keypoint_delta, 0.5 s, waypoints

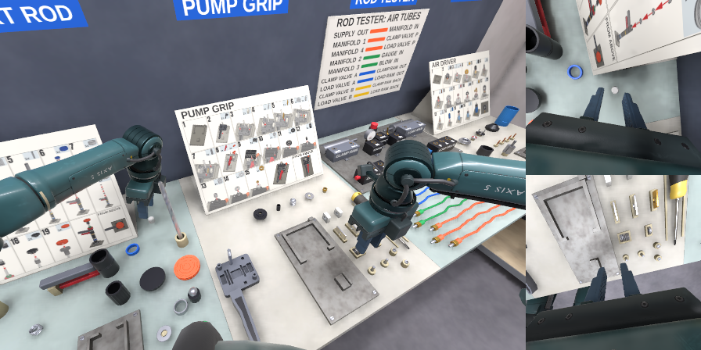R 220 432 285, 0 100 0, 91 0 41, 26. L -309 476 424, -27 96 -2, -5 0 100, 34. Base. Camera 541, 0 65 76, 100 0 0

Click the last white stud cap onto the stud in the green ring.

L493547504502500502502502502 B500500500
